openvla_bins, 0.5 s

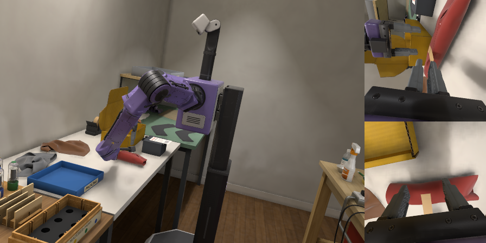R -295 100 1496, -16 96 22, 97 19 -13, 66. L -309 124 1358, -6 6 100, -21 98 -8, 14. Base. Camera 554, 17 -96 -22

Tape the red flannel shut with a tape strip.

128 128 126 128 128 128 179 127 129 129 128 128 128 38 128 128 128
